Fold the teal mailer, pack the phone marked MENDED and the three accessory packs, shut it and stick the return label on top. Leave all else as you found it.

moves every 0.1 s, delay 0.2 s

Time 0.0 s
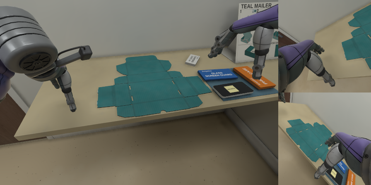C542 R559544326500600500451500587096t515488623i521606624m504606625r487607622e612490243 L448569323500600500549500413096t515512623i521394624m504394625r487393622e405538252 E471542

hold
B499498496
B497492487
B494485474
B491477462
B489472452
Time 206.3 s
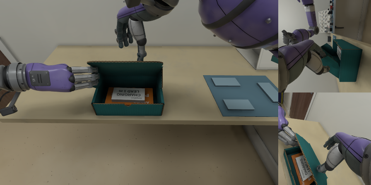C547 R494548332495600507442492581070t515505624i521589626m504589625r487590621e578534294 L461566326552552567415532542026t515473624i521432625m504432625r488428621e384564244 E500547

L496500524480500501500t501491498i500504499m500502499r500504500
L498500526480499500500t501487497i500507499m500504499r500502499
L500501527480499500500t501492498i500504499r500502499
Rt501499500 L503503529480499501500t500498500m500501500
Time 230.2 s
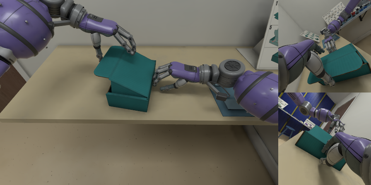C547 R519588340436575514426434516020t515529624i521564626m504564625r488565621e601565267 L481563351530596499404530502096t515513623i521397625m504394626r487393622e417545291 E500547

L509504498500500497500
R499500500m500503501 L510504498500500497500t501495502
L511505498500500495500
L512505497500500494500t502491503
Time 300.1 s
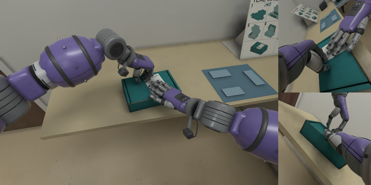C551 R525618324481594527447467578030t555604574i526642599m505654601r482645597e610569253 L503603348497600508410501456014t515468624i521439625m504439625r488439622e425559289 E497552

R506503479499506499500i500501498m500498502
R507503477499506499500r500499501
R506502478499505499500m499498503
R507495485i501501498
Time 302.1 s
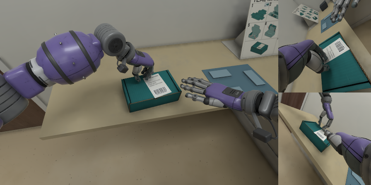C552 R556599311484597519437476574029t555604574i526641601m505653602r482644598e626529235 L502597347496600508411500455020t515470624i522433626m504436625r488436622e423557289 E497552

R522485489497497498500e498469485 L491492496500497499500
R522485489497496497500 L491493495501497500500t500505500i500496500m500495500r500495500
R521486489497496498500 L490493495501497499500t500502500i500498500m500497500r500498500
R513491492 L491494495501497499500t500505500i500495500m500495500r500495500
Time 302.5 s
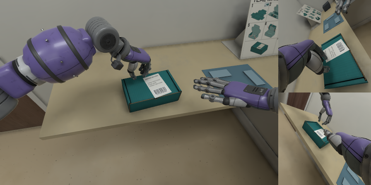C552 R564593307487598515434480572029t555604574i526641601m505653602r482644598e625518231 L499594345497600508412502452025t515473624i521433625m504434625r488433622e420556288 E497552

R505497497499499500500 L491495495500497499500t500503500i500498500m500498500r500498500
R500500500 L491494495500497499500t500506500i500494500m500495500r500495500e490495496
L490494495500497499500t500502500i500498500m500498500r500498500
L491494495500497499500t500506500i500494500m500494500r500494500
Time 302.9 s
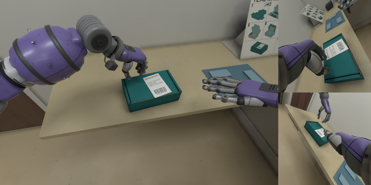C552 R568590305488598512432482571029t555604574i526641601m505653602r482644598e624513226 L495591343498600509415503448035t515478624i521428625m504428625r488428622e414555285 E497552

L491494494500497500500t500502500i500498500m500498500r500498500
L491494495501497500500t500506500i500494500m500494500r500494500
L490494495501497499500t500502500i500498500m500498500r500498500
L491494495500497499500t500506500i500494500m500494500r500494500
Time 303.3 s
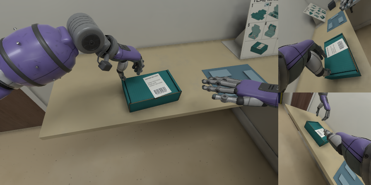C551 R568590305488598512431483571029t555604574i526641601m505653602r482644598e625513226 L491588341498599510417504444043t515482624i521424625m504424625r488423622e411554284 E497552

L491494495500497499500t500502500i500498500m500498500r500498500
L491495495501497499500t500507500i500494500m500494500r500494500
L490495495501497499500t500502500i500499500m500498500r500498500
L490494495500497499500t501507500i500494500m500494500r500494500
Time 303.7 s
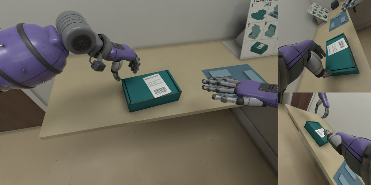C551 R568590305488598512431483571029t555604574i526641600m505653602r482644598e625513226 L488586339500599511420506441053t515487624i521419625m504419625r488418622e407553281 E497552

L490494495500497500500t501502500i500498500m500498500r500498500
L491494494500497500500t500507500i500493500m500494500r500494500
L491494495500497499500t500502500i500498500m500498500r500498500
L491494495500497499500t500507500i500494500m500494500r500494500
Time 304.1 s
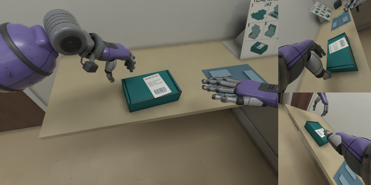C551 R568590305488598512431483571029t555604574i526641600m505653602r482644598e625513226 L483583336500599512423507437065t515493624i521413625m504413625r488413622e402552278 E497552

L491494495501497499500t500502500i500498500m500498500r500498500
L491494495501497499500t500506500i500494500m500493500r500494500
L491494495501497499500t500502500i500498500m500497500r500497500
L491494495500497499500t500506500i500494500m500493500r500493500
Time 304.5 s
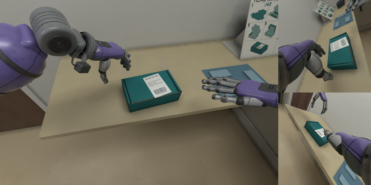C551 R568590305488598512431483571029t555604574i526641600m505653602r482644598e625513226 L480581335501599513425509434074t515498624i521409626m504409625r488408622e399552276 E497552

L491494495500497500500
L494496497500498500500t500504500
hold
hold
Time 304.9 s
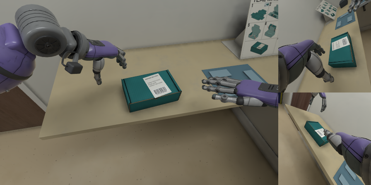C551 R568590305488598512431483571029t555604574i526641600m505653602r482644598e625513226 L476578333501599513428510431087t515504624i521402626m503402625r488401622e396551273 E497552

L500501500
hold
hold
hold
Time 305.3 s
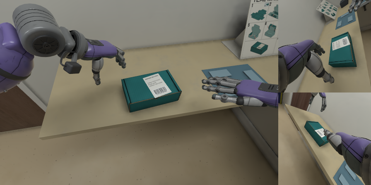C551 R568590305488598512431483571029t555604574i526641600m505653602r482644598e625513226 L476578333501599513428510431089t515505624i521402626m503401625r488401622e396550272 E497552

hold
hold
hold
hold
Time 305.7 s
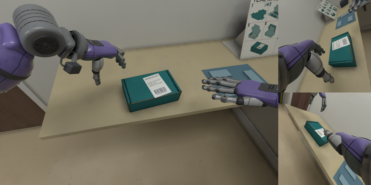C551 R568590305488598512431483571029t555604574i526641600m505653602r482644598e625513226 L476579333501599513428510431089t515505624i521402626m503401625r488401622e396550272 E497552

done
